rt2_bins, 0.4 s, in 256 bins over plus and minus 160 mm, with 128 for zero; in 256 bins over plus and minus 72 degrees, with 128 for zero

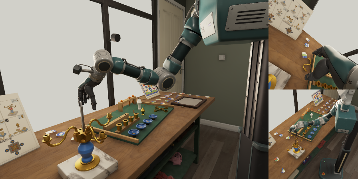R 582 -35 214, 5 -2 -100, 89 -46 5, 84, tips 15 -4 124, 21 94 127, 4 97 125, -12 98 122, -28 99 105. Base. Camera 248 553 399, 19 -96 -19, -98 -18 -4

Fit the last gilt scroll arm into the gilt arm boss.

0 128 128 128 128 128 128 67 128 122 128 124 134 127 130 87 96 129 84 99 133 86 118 128 128 128
